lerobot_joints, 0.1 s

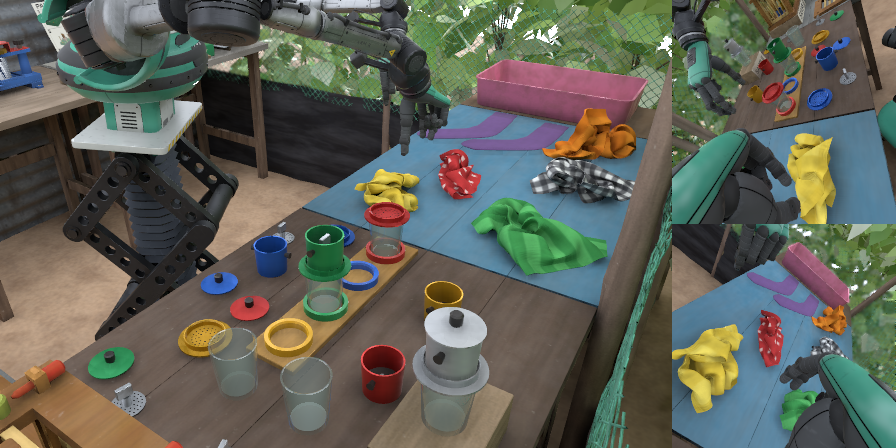R joints -67 145 56 86 127 -35 -29, 562 -84 223, 0 0 -100, 51 86 0, 81, tips 15 -1 125, 24 95 126, 6 96 126, -10 40 66, -21 39 59. L joints 73 52 -67 84 109 -77 -64, 507 196 221, 0 0 -100, 0 100 0, 5, tips 15 -32 124, 15 -61 125, 6 -44 74, -10 -40 66, -21 -39 60. Torso joints 298. Base. Camera 470 -1146 649, -6 86 -51, 100 6 -1
{"right_j1.pos": -66.8, "right_j2.pos": 144.7, "right_j3.pos": 55.7, "right_j4.pos": 85.8, "right_j5.pos": 126.9, "right_j6.pos": -34.9, "right_j7.pos": -29.2, "right_grip.pos": 85, "right_thumb_x.pos": 15.4, "right_thumb_y.pos": -1.3, "right_thumb_z.pos": 124.6, "right_index_x.pos": 24.0, "right_index_y.pos": 94.6, "right_index_z.pos": 125.5, "right_middle_x.pos": 6.2, "right_middle_y.pos": 95.6, "right_middle_z.pos": 125.5, "right_ring_x.pos": -9.7, "right_ring_y.pos": 40.1, "right_ring_z.pos": 65.8, "right_little_x.pos": -21.4, "right_little_y.pos": 39.1, "right_little_z.pos": 59.4, "left_j1.pos": 72.9, "left_j2.pos": 52.2, "left_j3.pos": -67.2, "left_j4.pos": 84.4, "left_j5.pos": 109.5, "left_j6.pos": -76.6, "left_j7.pos": -63.6, "left_grip.pos": 5, "left_thumb_x.pos": 14.8, "left_thumb_y.pos": -32.4, "left_thumb_z.pos": 124.5, "left_index_x.pos": 15.4, "left_index_y.pos": -61.2, "left_index_z.pos": 125.4, "left_middle_x.pos": 6.1, "left_middle_y.pos": -43.5, "left_middle_z.pos": 73.8, "left_ring_x.pos": -10.1, "left_ring_y.pos": -39.8, "left_ring_z.pos": 66.1, "left_little_x.pos": -21.5, "left_little_y.pos": -39.3, "left_little_z.pos": 59.6, "t1.pos": 298.0, "forward.pos": 0.0, "left.pos": 0.0, "turn_left.pos": 0.0}

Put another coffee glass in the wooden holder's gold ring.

{"right_j1.pos": -66.2, "right_j2.pos": 143.3, "right_j3.pos": 55.2, "right_j4.pos": 87.2, "right_j5.pos": 126.5, "right_j6.pos": -34.5, "right_j7.pos": -28.9, "right_grip.pos": 85, "right_thumb_x.pos": 15.5, "right_thumb_y.pos": -2.0, "right_thumb_z.pos": 124.6, "right_index_x.pos": 23.9, "right_index_y.pos": 95.7, "right_index_z.pos": 125.5, "right_middle_x.pos": 6.2, "right_middle_y.pos": 95.7, "right_middle_z.pos": 125.5, "right_ring_x.pos": -9.7, "right_ring_y.pos": 40.1, "right_ring_z.pos": 65.4, "right_little_x.pos": -21.1, "right_little_y.pos": 39.1, "right_little_z.pos": 59.5, "left_j1.pos": 73.0, "left_j2.pos": 52.2, "left_j3.pos": -67.2, "left_j4.pos": 84.4, "left_j5.pos": 109.4, "left_j6.pos": -76.6, "left_j7.pos": -63.5, "left_grip.pos": 5, "left_thumb_x.pos": 15.0, "left_thumb_y.pos": -32.5, "left_thumb_z.pos": 124.5, "left_index_x.pos": 15.1, "left_index_y.pos": -61.9, "left_index_z.pos": 125.3, "left_middle_x.pos": 6.1, "left_middle_y.pos": -43.5, "left_middle_z.pos": 74.0, "left_ring_x.pos": -10.1, "left_ring_y.pos": -39.7, "left_ring_z.pos": 66.1, "left_little_x.pos": -21.1, "left_little_y.pos": -39.1, "left_little_z.pos": 59.7, "t1.pos": 298.0, "forward.pos": 0.0, "left.pos": 0.0, "turn_left.pos": 0.0}
